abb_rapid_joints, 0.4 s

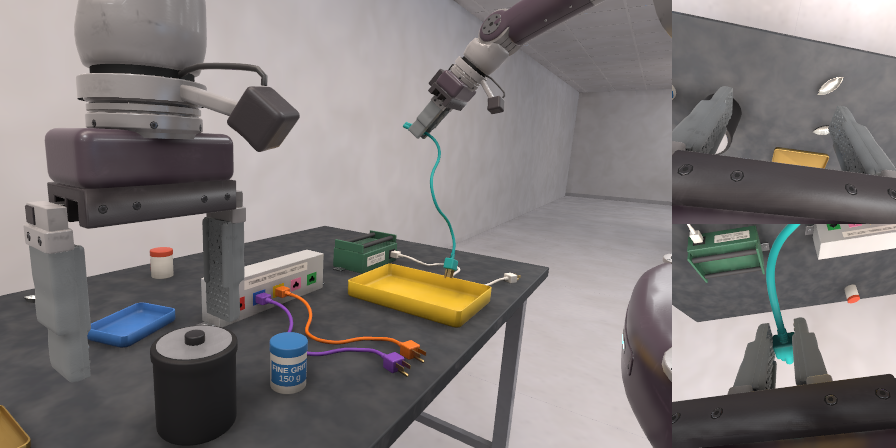R joints 12 3 13 94 20 33 -29, 550 -251 350, 64 5 -77, -7 100 0, 21. L joints 35 21 8 96 0 55 -35, 395 421 200, 0 0 -100, 0 100 0, 94. Torso joints 718. Base. Camera 148 557 321, 59 -78 -19, -79 -61 3
T_ROB_R: MoveAbsJ [12.0,3.2,13.0,93.8,19.8,32.6,-29.3], vmax, fine, tool0;
T_ROB_R: g_MoveTo 20.8;
T_ROB_L: MoveAbsJ [34.7,21.1,8.0,95.9,0.0,55.1,-34.7], vmax, fine, tool0;
T_ROB_L: g_MoveTo 94.0;
Set_torso [717.6];
Set_base [0.0,0.0,0.0];

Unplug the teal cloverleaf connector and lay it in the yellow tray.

T_ROB_R: MoveAbsJ [19.2,6.6,13.4,89.6,26.7,35.9,-40.8], vmax, fine, tool0;
T_ROB_R: g_MoveTo 0.0;
Set_base [-0.2,0.0,0.0];
